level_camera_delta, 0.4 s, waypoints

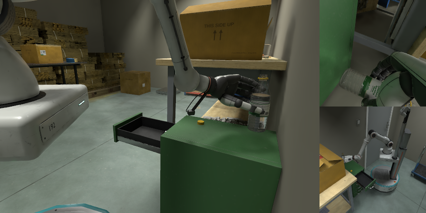R 369 191 612, 83 32 -46, 48 0 88, 51, tips 23 31 176, 30 104 178, 5 102 178, -18 101 172, -39 102 155. Camera 931, 0 29 96, 100 0 0

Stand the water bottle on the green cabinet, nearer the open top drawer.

R430498491499510500485t498514497i500491499m500496499r500499500l500500500
